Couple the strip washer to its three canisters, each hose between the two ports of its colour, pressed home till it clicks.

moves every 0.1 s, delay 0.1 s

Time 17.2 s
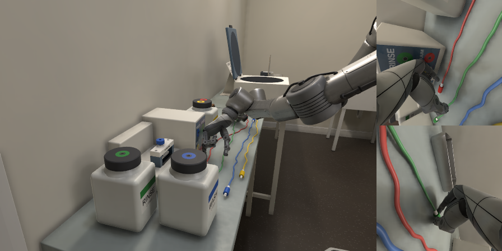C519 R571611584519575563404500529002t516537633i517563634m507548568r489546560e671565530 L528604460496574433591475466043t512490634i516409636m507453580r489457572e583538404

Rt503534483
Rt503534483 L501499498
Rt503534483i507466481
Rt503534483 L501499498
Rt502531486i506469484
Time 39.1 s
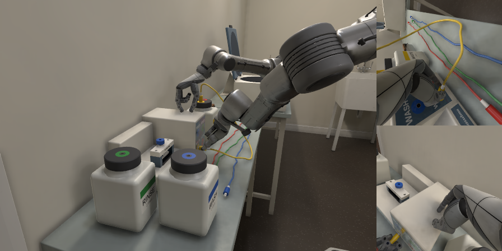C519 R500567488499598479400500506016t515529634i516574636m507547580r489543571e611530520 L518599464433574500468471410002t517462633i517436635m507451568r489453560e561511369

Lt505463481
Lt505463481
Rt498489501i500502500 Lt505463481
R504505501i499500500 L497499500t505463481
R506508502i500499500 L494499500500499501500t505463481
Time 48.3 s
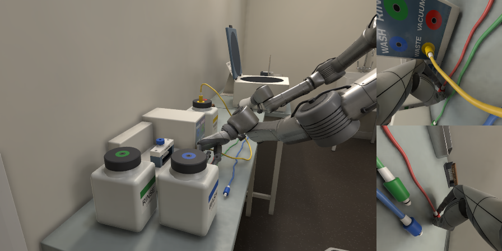C519 R590610606528576558410499544003t516537634i520564636m507547579r489544571e681540562 L517610441479576439594500467002t517462633i518436635m507453577r489456569e582544384

R502501497t505540479i506460477r500500497 Lt505462481m500500497r500500497
Rt505539480m500500497r500500497 Lt505463481i508538479m500500497r500500497
Rt506539480m500500497r500500497 Lt505463481m500500497r500500497
Rt505535483i507464481m500500497r500500497 Lt505463481m500500497r500499497
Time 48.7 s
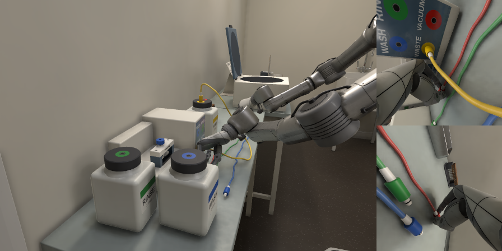C519 R590611605528576558410500544001t516538634i517564635m507547575r489544566e682540561 L517610441479576439594500467001t517461633i517436635m507453574r489456565e582544384

R501498499t505539480i508461478m500500497r500501497 L501498499t504463481m500500497r500499497
R501492498t505539480m500500497r500501497e497495504 L502493499t504463481m500500497r500499497
R499482496t505536482i508463480m500500497r500501497 L504487498500502500500t504463481m500500497r500499498e494494493
R495465489498501502500t504529488i506470486m500500497r500501497 L510484495499508499500t504463481m500499497
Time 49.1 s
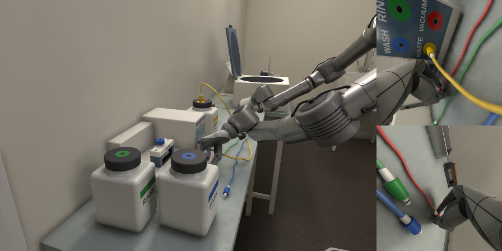C519 R590608605528576558410500544001t516538634i517564636m507547571r489545563e682538563 L517608441478576439594500466001t517461633i517436635m507453570r489455561e581544382

R490451480495502505500t503521492i504478491m500500497r500501497 L517484493497515499500t504463481r500498499
R487446473492504508500t503520492m500500497r500501498 L520488492496519498500t504463481
R484447470489505510500t503525490i505474489m500501498r500502499 L520492493496521498500t504463481
R482449469488505510500t504529488i504470486r500501500e492490506 L517493497496521498500t504463481
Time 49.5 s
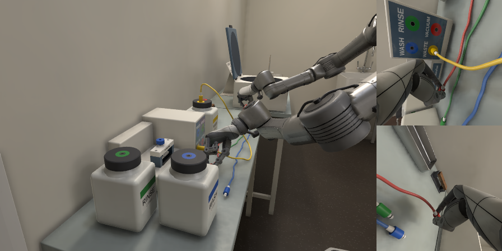C519 R585588595522585548413495548002t516537634i518564636m507548568r489546560e683533566 L524602438464574443583496444002t517461633i517436635m507452568r489453560e578541368

R481450468488505511500t505533485i506467483e488492504 L516492503496520497500t504463481
R480454466487506512500t505536483i507464481e486497500 L514489511496520497500t504463481
R479459463486506513500t506540480i509461478 L512487517496521498500t504463481
R477466458485506514500t506539480 L511486520496521498500t504463481e488482499
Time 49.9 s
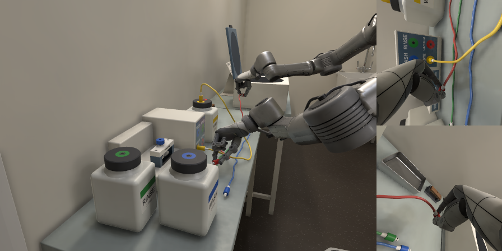C519 R574567578507596528419489557002t516538634i517564636m507548567r489547560e679531567 L530598444448571453559489420002t517461633i517436635m507452568r489453560e575536362

R475474454484507515500t505533485i507467483 L511485521497520497500t504463481e487481501
R473479452483508516500t503525490i505474489m500501499r500501499 L511485521497520497500t504463481
R473482452482508517500t502518494i503480493 L510485522496520498500t504463481
R474483452482507517500t502518493 L509486522496521498500t504463481
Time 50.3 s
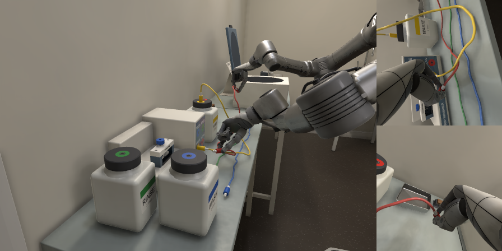C519 R561559557485599504429487569003t516537634i517564636m507549566r489548559e670540560 L533592454438570465533482407002t517461633i517436635m507452568r489453560e570529363

R474483452482507517500t503521492i504478491m500500501r500499500e479523474 L508487522497521497500t504463481
R474483451482508517500t503519493i504480492r500499501e478523471 L506490522497520497500t504463481i508538478
R474484453483508517500t503519494e478524468 L503492523497520498500t504463481
R474487461483508518500t503521493i504478491e482524466 L501493524497521498500t504463481
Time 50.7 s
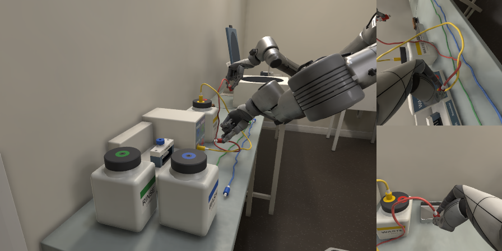C519 R550553540464592485439489578003t516537634i518564636m507549567r489547560e662550548 L535588463433571479507477403002t517461633i517436635m507452568r489453560e566521366

R473490472482507518500t503525490i503474488 L500494525496521497500t504463481
R473496489482507518500t504530487i504471486 L500494525496520497500t504463481
R475500504483507517500t505533485i504467483 L500495524497519498500t504463481
R480502511486506514500t505537482i504464480 L501495519498516498500t504463481
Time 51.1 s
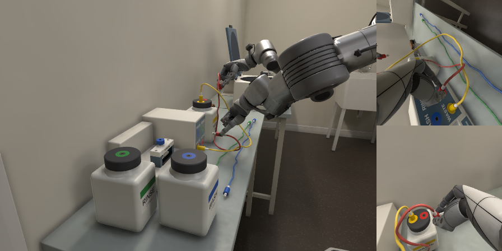C519 R538550533440574468450496586003t516537634i518563636m507549567r489547560e658558536 L535586474431572495478472407002t517461633i517436635m507452568r489453560e562512372

R486501509490505510500t507540479i508462478 L501496513498512498500t504463481
R493500505495503506500t506540479 L501497506499506499500t504463481
Rt506537482i507464481 L500499501t504463481
Rt505529487i506471486m500500499r500501499 Lt504463481
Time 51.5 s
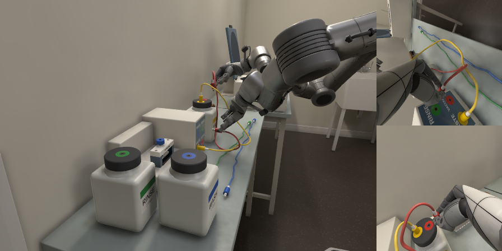C519 R533550536432564464454500589002t516538634i517563636m507549567r489547560e658560532 L535586479432573501467470410002t517461633i517436635m507452568r489453560e560508375

Rt504521492i504478491 L501499499t504463481
Rt503519494i503481493 Lt504463481
Rt503519493 Lt504463481
Rm500500501r500499501 Lt504463481
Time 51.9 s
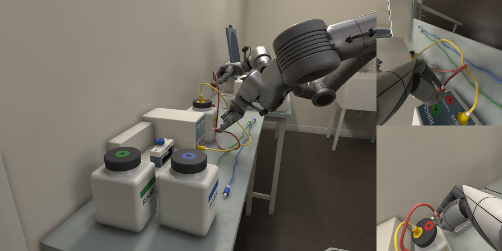C519 R533550536432564465454500589003t516537634i517564636m507549567r489547559e658560532 L535586479432573501467470410002t517461633i517436635m507452568r489453560e560508375

Lt504463481
Lt504463481
R502499499 Lt504463481
Lt504463481
Lt504463481
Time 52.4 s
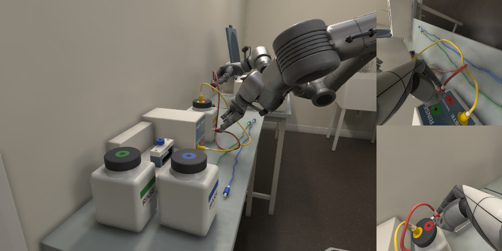C519 R533551536432564465454500589003t516537634i517564636m507549567r489547560e658560532 L535586479432573501467470410002t517461633i517436635m507452568r489453560e560508375

Lt504463481
Lt504464481
R495502495499500501500 L497505498500500499500t504464481e500499503
R484507488499500503500 L490518495500500498500t504464482e501504505
R477511485499500504500 L486525494499499497500t504464482e503509505
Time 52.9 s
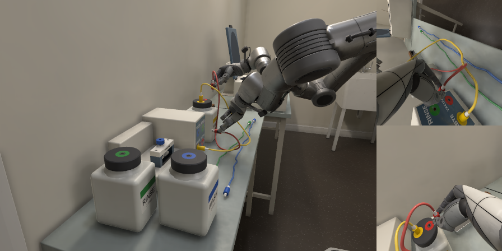C519 R531552534431563464454500589003t516537634i517564636m507549567r489547560e657561530 L533589478432574501467471410002t517461633i517436635m507452568r489453560e561508376

R479511486499500504500t504521492i504479491 L486524494499499497500t504464482e504510506
R485508489499500503500t504525490i505475489 L489515496500499498500t504464482e503507505
R492507493500500502500t504524491i505476490 L493509498t504464482e502504505
R497505496t503520494i503481493 L496504499t504464482
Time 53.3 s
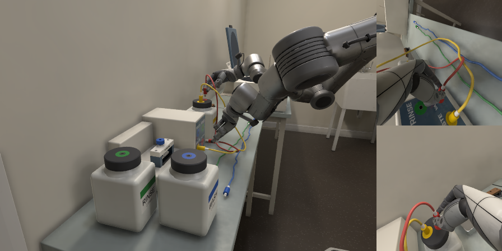C519 R523556530429560463453499588003t516537634i517563636m507549567r489547560e653562525 L528597476435576499467471410002t517461633i517436635m507452568r489453560e562512378

L498501500500500500500t504464482
Rt503520493 Lt504464482
Lt504464482
Lt504464482
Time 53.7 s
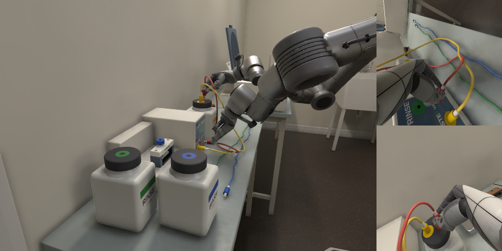C519 R523557530428560463453498588003t516537634i517564636m507549567r489547560e653562524 L527598477435576499467471410002t517461633i517436635m507452568r489453560e562511378

Lt504464482
Lt504464482
Lt504464482
L501499499500501501500t504464482
R500500499 L500499499t504464482
R499502499 L498500500t504464482
R499504499 L496501502t504464482
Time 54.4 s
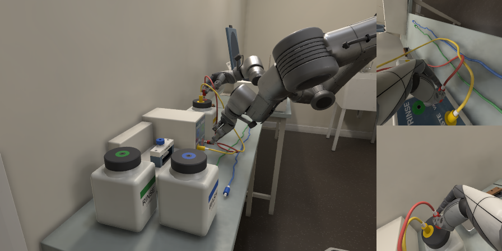C519 R522557530428560463453498588003t516537634i517564636m507549567r489547560e653562524 L527598477434576499467471410002t517461633i517436635m507452568r489453560e562512378

R499505499 L496502503t504464482
R499505499 L496501502t504464482
R500504499 L495499501t504464482
R501505500 L495498501t504464482i508538478
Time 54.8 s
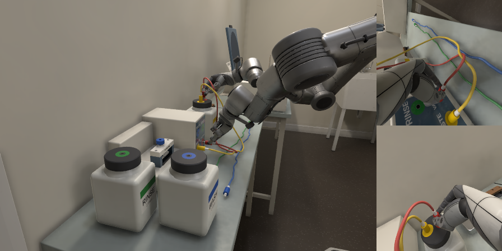C519 R522559529428559463453498588003t516537634i517564636m507549567r489547560e653563523 L525598478435576499467471410002t517461633i517436635m507452568r489453560e562511380

R501506500t504523491i505476490 L494499502t504464482
R500506500t504527489i505472488 Lt504464482
Rt504531487i506469485 L495500501t504464482
Rt505534484i507465482 Lt504464482
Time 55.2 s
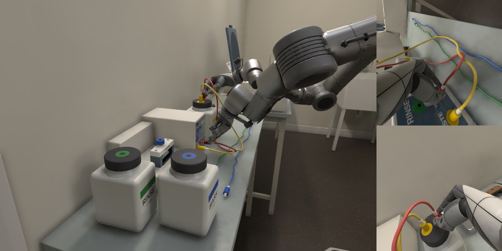C519 R522561529428559463453498588003t516538634i518564636m507549567r489547560e653563522 L524598478435576499467471410002t517461633i517436635m507452568r489453560e562511381

Rt506538481i507462479 Lt504464482
Rt506539479i508461477 Lt504464482
R500503500t506539480 Lt504464482
R500505500t506538480e500500501 Lt504464482
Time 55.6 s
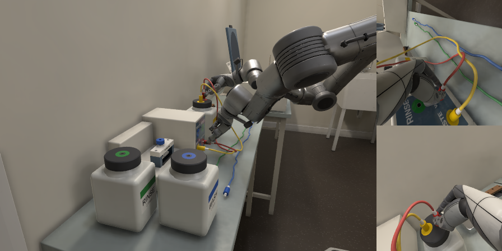C519 R522561529428559463453498588002t517538634i517564636m507549567r489547560e653563522 L524598478435576499467471410002t517461633i517436635m507452568r489453560e562511381

R500507500t506538480e500500501 Lt504464482
R500509500t506538480e500501499 Lt504464482
R500511500t506538480e501502498 Lt504464482
R500513500t506538480e501502497 Lt504464482
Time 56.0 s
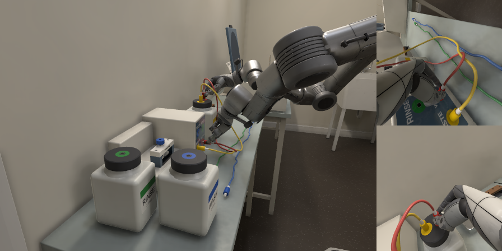C519 R522561529428559463453498588002t517539634i517564636m507549568r489547560e653563523 L524598478435576499467471410002t517461633i517436635m507452568r489453560e562511381

R499515500t505538480e501502496 Lt504464482
R499515500t505538480e501502496 Lt504464482
R500516500t505538480e501502497 Lt504464482
Rt505537480 Lt504464482
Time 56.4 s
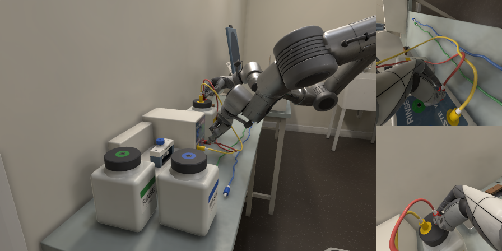C519 R522563529427558463453497588001t517540633i517565636m507549568r489547560e654564522 L524598478435576500467471410002t517461633i517436635m507452568r489453560e562511381

Rt504537480i508459477 Lt504464482
Rt504537481 Lt504464482
Rt505537481 Lt504464482
R499511501t505536481 Lt504464482
R499505501t505536481 Lt504464482
R499500501t505537481 Lt504464482
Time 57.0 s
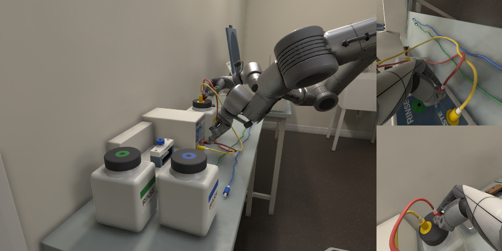C519 R522562529428559463453498588001t517540633i518565636m507549568r489547560e654564522 L524598478435576500467471410002t517461633i517436635m507452568r489453560e562511381

R499498501t505537481 Lt504464482
R500497500t505537480 Lt504464482
R500497500t505538480 Lt504464482
Rt505538480 Lt504464482
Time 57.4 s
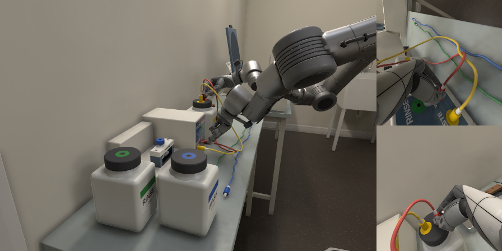C519 R522562529429560463453499588002t517539633i517565636m507549568r489547560e653563523 L524598478435576499467471410002t517461633i517436635m507452568r489453560e562511381

Rt505538480 Lt504464482
Rt505538480 Lt504464482
Rt502520492i504478491 Lt504464482
Rt500501500i500499500 Lt504464482
Rt500499500i499501500 Lt504464482
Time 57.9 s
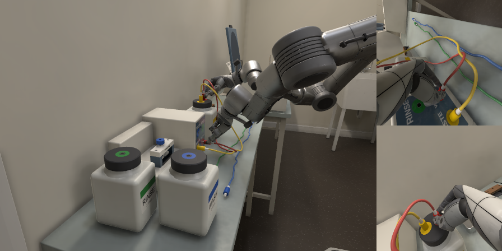C519 R522562530429560463453499588002t517538634i519565636m507549568r489547560e653563523 L524598478435576499467471410002t517461633i517436635m507452568r489453560e562511381

Ri499501500 Lt504464482
Rt500501499 Lt504464482
Rt500500499i500501499 Lt504464482
Rt499496499i499505499m500500501 Lt504464482
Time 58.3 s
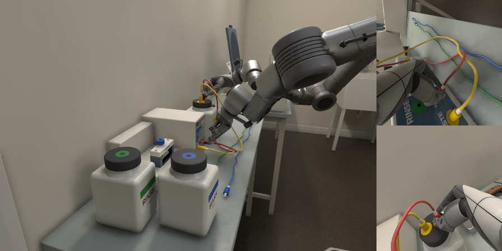C519 R522562530428560463453498588006t516536634i518567636m507549568r489547560e653563523 L524598478435576499467471410002t517461633i517436635m507452568r489453560e562511381

Rt499491500i499509499m500501504r500498505 Lt504464482
Ri499507500m500499505r500497507 Lt504464482
Rt499495501i499502500m500498508r500497507 Lt504464482
Rt500499501m500499505r500499506 Lt504464482
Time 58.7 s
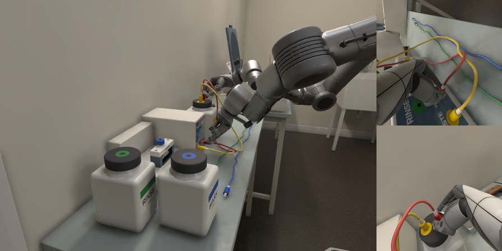C519 R522561530428559463453498588018t515527634i516575635m507548573r489543567e653563523 L524598478435576499467471410002t517461633i517436635m507452568r489453560e562511381

Rm500501504 Lt504464482
R505496502m500500502r500500503 Lt504464482
R511491505m500500502 Lt504464482
R516479506502497499500 Lt504464482
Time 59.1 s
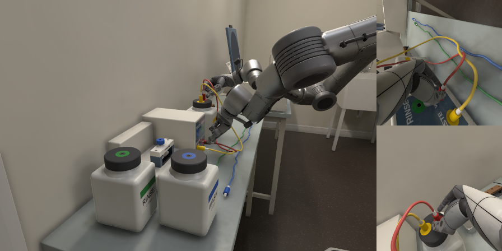C519 R524560531428560464453498589017t515528634i516574635m507548577r489543571e655563524 L524598478435576499467471410002t517461633i517436635m507452568r489453560e562511381

R519463503505492497500m499500502e505483535 Lt504464482
R516452497509486494500 Lt504464482
R508449488512481492500 Lt504464482
R497454480513479491500m500499501 Lt504464482
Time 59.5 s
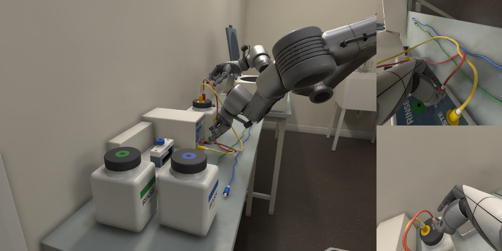C519 R530541528442570459436491576017t515528634i516574635m506548579r489543571e654553540 L524598478435576499467470410002t517461633i517436635m507452568r489453560e562511381

R489463474514478490500 Lt504464482
R480474468514478490500 Lt504464482
R472486461514478490500 Lt504464482
R467494456513479490500 Lt504464482
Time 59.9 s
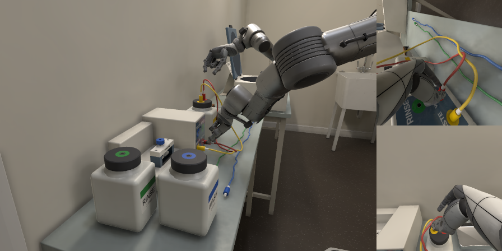C519 R523533517463584460417489554016t515528634i516574635m507547580r489543571e638536547 L524598478435576499467470410002t517461633i517436635m507452568r489453560e562511381

R465497454513479491500 Lt504464482
R464497454514479491500 Lt504464482
R464497454514479491500 Lt504464482
R467504457513480492500 Lt504464482
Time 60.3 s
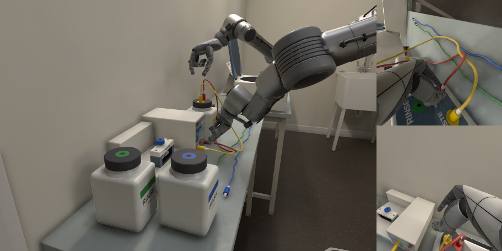C519 R509533499487594469403495525016t515528634i516574635m507547580r489543571e617521539 L524598478435576499467470410002t517461633i517436635m507452568r489453560e562511381

R472518461511482493500 Lt504464482
R480535473508488496500e478492471 Lt504464482
R491550487e495512482 Lt504464482i508539477
R499555497501499500500 Lt503464482
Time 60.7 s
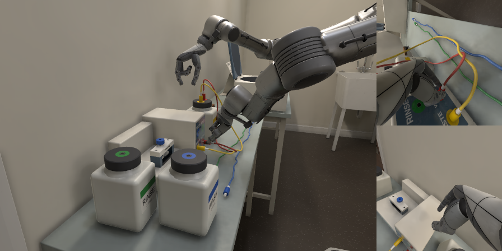C519 R501549487499598479400500507016t515528634i516574635m507547580r489543571e608517528 L524598478435576500467471410002t517461633i517436635m507452568r489453560e562511381

R501551500 Lt504464482
R501540501 Lt504464482
R501529500 Lt504464482
R501521499 Lt504464482
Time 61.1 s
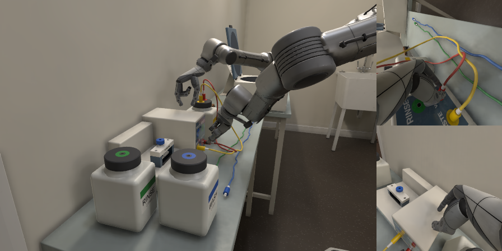C519 R501564487499598479400500506016t515528634i516574635m507547580r489543571e611525525 L524598478435576499467471410002t517461633i517436635m507452568r489453560e562511381

R501516500 Lt504464482
R501512500 Lt504464482
R501510500 Lt504464482
R501512500 Lt504464482
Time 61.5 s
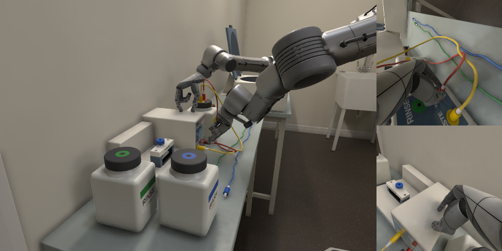C519 R501567487499598479400500506016t515528634i516574635m507547580r489543571e611527524 L524598478434575499467471410002t517461633i517436635m507452568r489453560e562511381

Lt504464482
Lt504464482
Lt504464482
Rt500504499i501496499 Lt504464482
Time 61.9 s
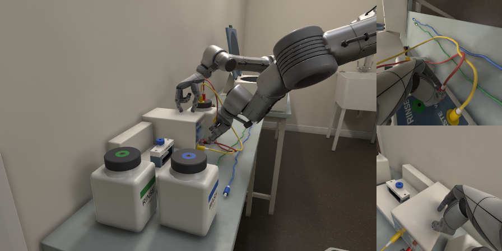C519 R501567487499598479400501507016t515528634i516573635m507547580r489543571e611526523 L524598478434576499467471410002t517461633i517436635m507452568r489453560e562511381

Rt501511498i502490498m500500497r500501497 L496500501t504464482
Rt501517496i502484496r500500497 L494501501t504464482
Rt502522494i502483494m500500496r500500497 L492501502t504464482
Rt499498501i498510502m500500502r500500502 L489501503t504464482
Rr500500503 L486501504t504464482
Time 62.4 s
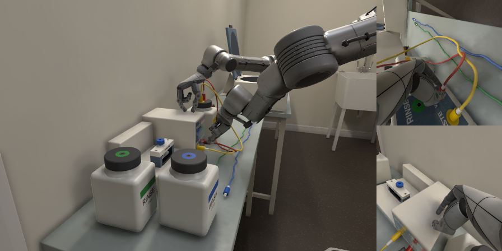C519 R502568487500598479400501507004t516531633i519556630m507547576r489543568e611526523 L524598478435576499467471410002t517461633i518436635m507452568r489453560e562511382

R497511500t499495502 L485500504t505463481i507537479
R498502501500500500500t499495501m500500502 L499501500500500500500t505462481
Rt499496501i500502501 Lt505462481
Lt505462481
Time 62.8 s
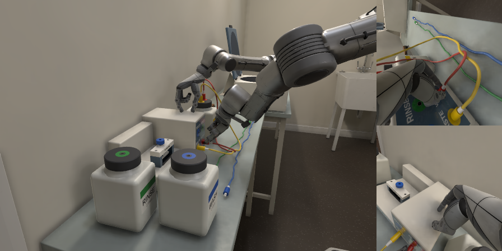C519 R501567487500598479400501506016t515527634i516573635m507547580r489543571e610526523 L522599479435576499467471410002t517462634i518437635m507452568r489453560e562511382

L501500499t505462481
Rt500500501 Lt505462481
R503504501t500500501 Lt505462481
R503507501 L497501500t505462480
